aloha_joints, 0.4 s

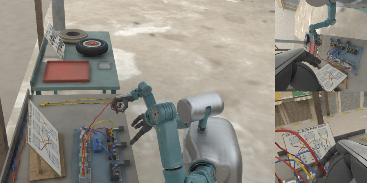R joints 51 32 7 117 58 -96 62, 540 -253 1131, 23 75 -62, 96 -29 0, 2, tips 18 34 106, 18 58 107, 7 45 63. L joints 149 54 -70 83 125 -102 -49, 388 276 1392, 58 5 -81, 0 100 6, 96, tips 15 12 123, 21 -106 124, 4 -106 125. Torso joints 264. Base. Camera 314 1288 2153, 6 -87 -49, -99 -11 7
[2.599, 0.947, -1.221, 1.449, 2.184, -1.777, -0.854, 1.00, 0.015, 0.012, 0.123, 0.021, -0.106, 0.124, 0.004, -0.106, 0.125, 0.886, 0.559, 0.127, 2.048, 1.018, -1.684, 1.079, 0.03, 0.018, 0.034, 0.106, 0.018, 0.058, 0.107, 0.007, 0.045, 0.063, 0.264, 0.000, 0.000, 0.000]

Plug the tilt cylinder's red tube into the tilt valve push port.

[2.599, 0.947, -1.221, 1.449, 2.184, -1.776, -0.854, 1.00, 0.015, 0.012, 0.123, 0.021, -0.106, 0.124, 0.004, -0.106, 0.125, 0.794, 0.421, -0.021, 2.378, 0.784, -1.732, 1.384, 0.00, 0.018, 0.048, 0.099, 0.021, 0.043, 0.098, 0.007, 0.045, 0.063, 0.264, 0.000, 0.000, 0.000]
